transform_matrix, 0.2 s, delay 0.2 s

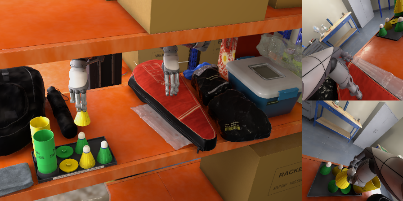R 701 -479 220, 6 -3 -100, 86 -50 7, 19, tips 15 30 134, 26 65 136, 6 65 135, -11 44 64. L 679 -64 186, 0 0 -100, -92 40 0, 104, tips 9 10 133, 25 -112 135, 6 -113 135, -11 -113 131. Base. Camera 1847 -938 1064, -69 47 -55, 53 84 5
right matrix: 0.506 0.860 0.060 0.701 0.863 -0.505 -0.033 -0.479 0.002 0.069 -0.998 0.220; gripper: 0.019; thumb: 0.015 0.030 0.134; index: 0.026 0.065 0.136; middle: 0.006 0.065 0.135; ring: -0.011 0.044 0.064
left matrix: -0.401 -0.916 -0.003 0.679 -0.916 0.401 -0.001 -0.064 0.002 0.003 -1.000 0.186; gripper: 0.104; thumb: 0.009 0.010 0.133; index: 0.025 -0.112 0.135; middle: 0.006 -0.113 0.135; ring: -0.011 -0.113 0.131
base: 0.000 0.000 0.000

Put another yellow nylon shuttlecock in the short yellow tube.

right matrix: 0.506 0.861 0.061 0.685 0.863 -0.504 -0.033 -0.565 0.002 0.069 -0.998 0.266; gripper: 0.003; thumb: 0.016 0.042 0.131; index: 0.025 0.057 0.134; middle: 0.006 0.061 0.133; ring: -0.011 0.046 0.061
left matrix: -0.401 -0.916 -0.003 0.680 -0.916 0.401 -0.001 -0.064 0.002 0.003 -1.000 0.186
